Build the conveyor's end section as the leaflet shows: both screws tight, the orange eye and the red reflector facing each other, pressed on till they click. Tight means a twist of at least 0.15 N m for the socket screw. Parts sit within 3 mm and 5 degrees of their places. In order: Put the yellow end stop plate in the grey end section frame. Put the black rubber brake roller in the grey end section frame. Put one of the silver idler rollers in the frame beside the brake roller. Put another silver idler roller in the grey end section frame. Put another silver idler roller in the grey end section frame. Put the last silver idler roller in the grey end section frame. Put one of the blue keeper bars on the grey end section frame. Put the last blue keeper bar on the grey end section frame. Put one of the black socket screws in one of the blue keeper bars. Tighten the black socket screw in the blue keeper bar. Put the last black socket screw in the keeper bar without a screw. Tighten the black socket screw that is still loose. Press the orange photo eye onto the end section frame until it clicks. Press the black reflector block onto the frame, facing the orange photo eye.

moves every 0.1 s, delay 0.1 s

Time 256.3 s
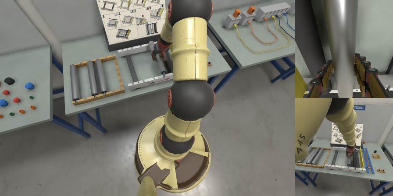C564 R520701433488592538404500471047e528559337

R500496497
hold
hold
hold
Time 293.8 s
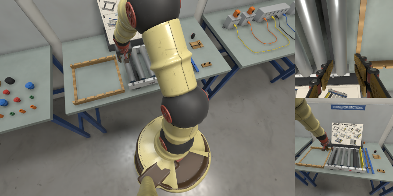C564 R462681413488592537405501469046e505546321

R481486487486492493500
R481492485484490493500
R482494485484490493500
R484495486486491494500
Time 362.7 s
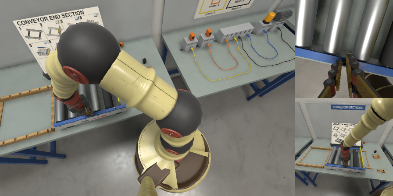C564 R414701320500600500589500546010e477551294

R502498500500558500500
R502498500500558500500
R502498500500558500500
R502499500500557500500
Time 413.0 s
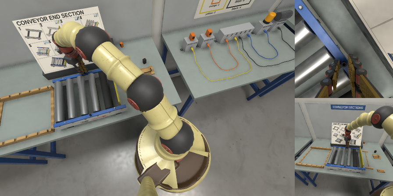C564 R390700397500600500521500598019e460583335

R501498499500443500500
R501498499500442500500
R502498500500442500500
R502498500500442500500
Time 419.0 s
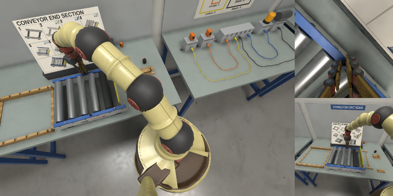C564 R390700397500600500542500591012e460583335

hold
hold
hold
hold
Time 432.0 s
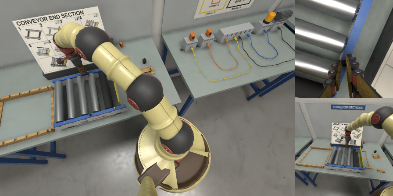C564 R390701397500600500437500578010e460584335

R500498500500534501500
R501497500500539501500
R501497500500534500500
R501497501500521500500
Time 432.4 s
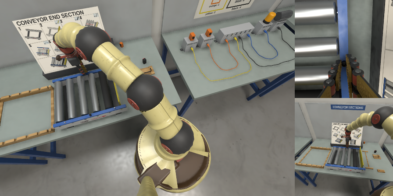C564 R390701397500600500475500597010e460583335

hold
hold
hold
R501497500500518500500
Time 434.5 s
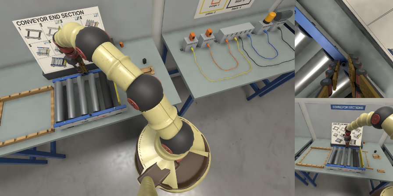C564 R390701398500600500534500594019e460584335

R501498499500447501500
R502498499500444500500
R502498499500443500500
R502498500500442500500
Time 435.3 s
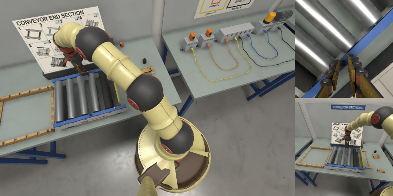C564 R390701397500600500407500536019e460583335

R502498499500489500500
hold
R502498500500502500500
R502498500500512500500
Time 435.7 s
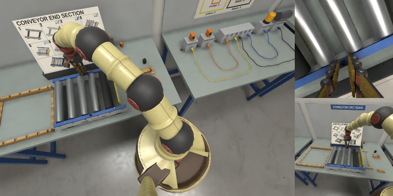C564 R390701397500600500401500512018e460583335

R501499500500523501500
R501499500500534501500
R500499500500540501500
R500499500500539500500
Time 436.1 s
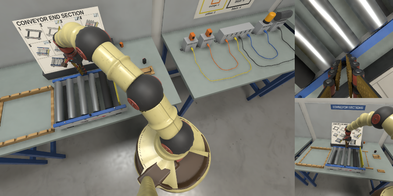C564 R390701398500600500409500541010e460584335

R500499500500534500500
R500499500501521500500
R500499500501509501500
hold
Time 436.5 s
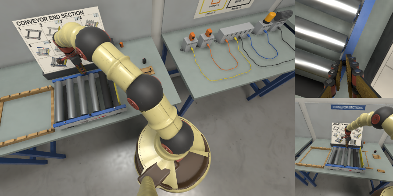C564 R390701397501600500436501577009e460584335

hold
R500499500500500501514
R500498500500500501510
hold
hold
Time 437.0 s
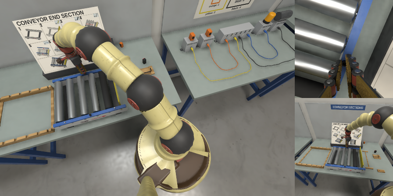C564 R390701397500600500438500578009e460583335

hold
hold
hold
hold
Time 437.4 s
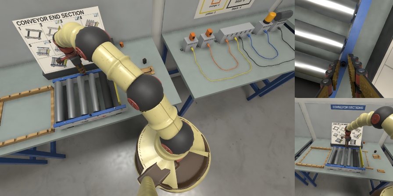C564 R390701397500600500437500578019e461583334

hold
hold
R502500501
R502500501500500499481
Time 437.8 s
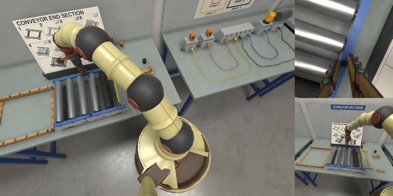C564 R390701397500600500437500578019e460583335

hold
hold
hold
hold
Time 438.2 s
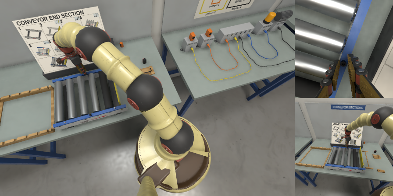C564 R390701398500600500437500578018e460584335

hold
hold
hold
hold
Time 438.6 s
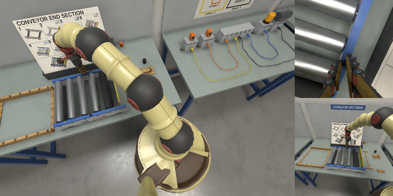C564 R390701398501600500437501578011e460584335

hold
hold
hold
R500498501501502501500
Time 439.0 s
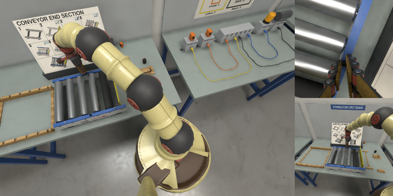C564 R390701398501600499437501578010e460584335

R501498501501514501500
R501498500500528500500
R501498500500537500500
R501498500501538500500
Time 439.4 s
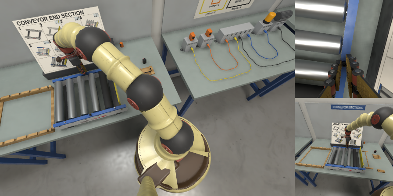C564 R390701398500600499459501591010e460584335

R501498500501526500500
hold
R502498500500503500500
hold
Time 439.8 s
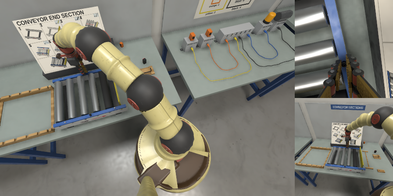C564 R390701397500600500488500599010e460584335

hold
R502498500500517500500
R502498500500533500500
R501498500500537500500
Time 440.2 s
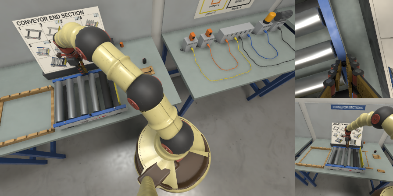C564 R390701397500600500504500600010e460583335

R501498501500533500500
R502498500500521500500
R502498500
hold
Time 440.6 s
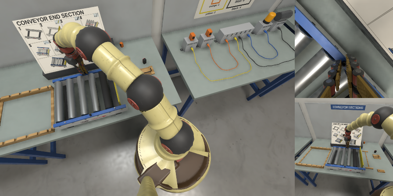C564 R390701397500600499540501592010e460584335

hold
R502498500500500500515
R502498500500500500509
hold
hold
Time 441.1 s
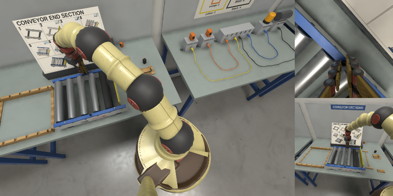C564 R390701397500600499541501591010e460584335

hold
R501498500
hold
hold
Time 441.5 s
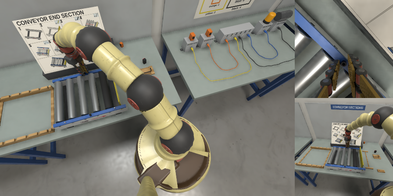C564 R390701398500600499541501591019e460584335

R501499499500492500500
R501499500500479500500
R502499500500467500500
R502499500500458500500
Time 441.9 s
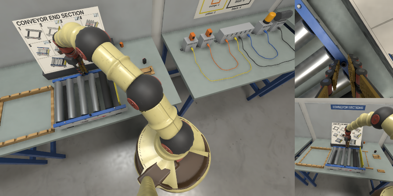C564 R390701398500600500522500598019e460584335

R503499499500453500500
R502499499500452501500
R502499499500451500500
R502499500500451500500
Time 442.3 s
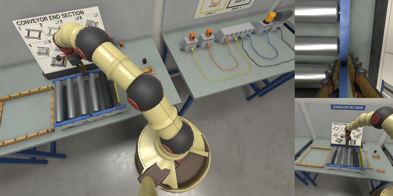C564 R390701398500600500456500590019e460584335

R501499499499454500500
R501499499499459500500
R502499499500469500481
R502499499500484500500
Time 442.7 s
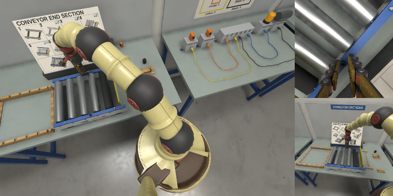C564 R390701398500600500411500546019e460584335

hold
hold
R502499500500509500500
R502498500500524500500
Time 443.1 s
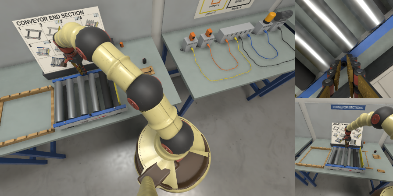C564 R390701397501600499408501539012e460584335

R501498500501540500500
R501498500501551500500
R501498500501554501500
R501498500500551501500
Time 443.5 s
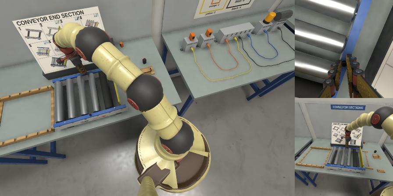C564 R390701397500600500446500584011e460584335

R501498500500538500500
R501498500500518500500
R502498500500506500500
hold
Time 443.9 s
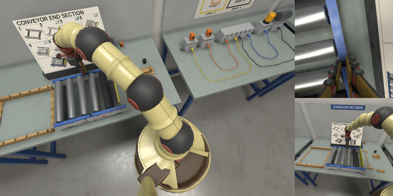C564 R390701397500600500486500599010e460584335

hold
R502498500500517500500
R502498500500534500500
R502498500500539500500
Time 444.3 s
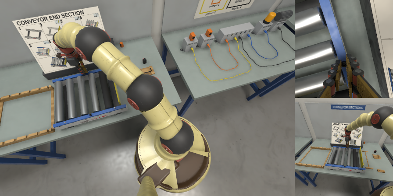C564 R390701397500600500502500600010e460583335

R501498500500534500500
R502498500500521500500
R502498500
R502498500500502500500
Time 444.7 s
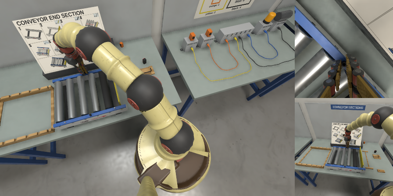C564 R390701397500600499540500592010e460584335

hold
R502498500500500500514
R502497500500500500509
hold
hold
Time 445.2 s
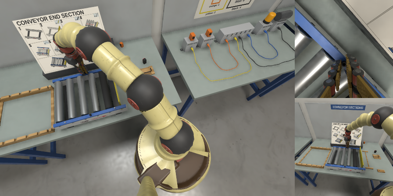C564 R390701397500600499541501591011e460584335

hold
hold
hold
hold
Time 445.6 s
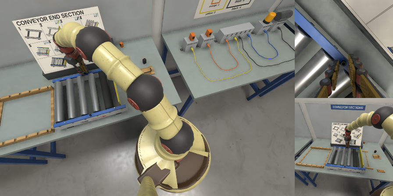C564 R390701397500600499541501591019e460583335

hold
R502490500
R503481501500500500523
R510467505
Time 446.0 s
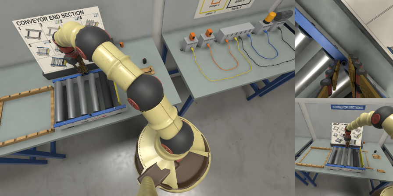C564 R390699397500600499541500591019e461583335

R520460510500499500500
R528459516501495501500
R533466519501488502500
R535477521502477502500
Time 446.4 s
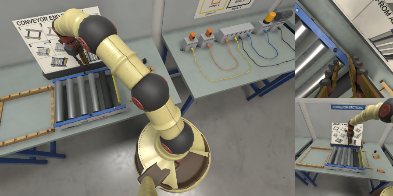C564 R399684402499600501536500593024e467574334

R535485521503468503500
R533493519504463503500
R532496518505462503500
R530497518506462502500
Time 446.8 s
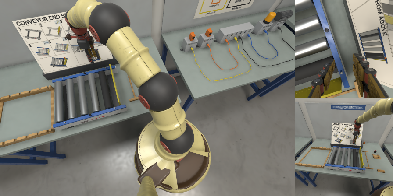C564 R412679411493600504490496599042e477566334

R530497517507462502500
R529498517507462501500
R530498517507462501500
R530499517508462501500
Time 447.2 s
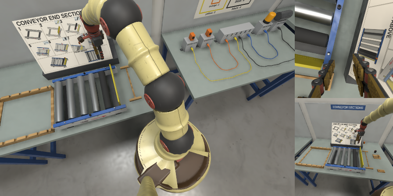C564 R424679418487599508439486578042e485562335

R530498517509463501500
R529498517510463500500
R529498517510463499500
R529499517511463499500
